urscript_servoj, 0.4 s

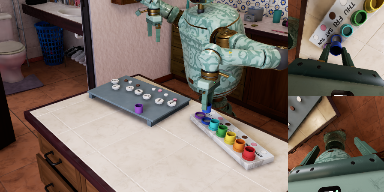R joints 137 33 -88 124 -91 110 -123, 354 -97 224, 0 0 -100, 0 -100 0, 110. L joints 92 102 -70 116 136 -118 -2, 360 509 103, 0 0 -100, 83 55 0, 35. Torso joints 204. Base. Camera 974 1478 701, -30 -84 -44, -94 34 -1
servoj([2.3983, 0.5700, -1.5297, 2.1728, -1.5965, 1.9263, -2.1492]) # right
rq_move(0) # right
servoj([1.6084, 1.7776, -1.2230, 2.0178, 2.3685, -2.0603, -0.0390]) # left
rq_move(173) # left
set_torso([0.204])
set_base([0.000, 0.000, 0.0000])

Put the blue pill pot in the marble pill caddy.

servoj([1.6072, 1.7957, -1.2290, 2.0170, 2.3638, -2.0541, -0.0602]) # left
rq_move(178) # left
set_base([0.000, 0.000, -0.0001])
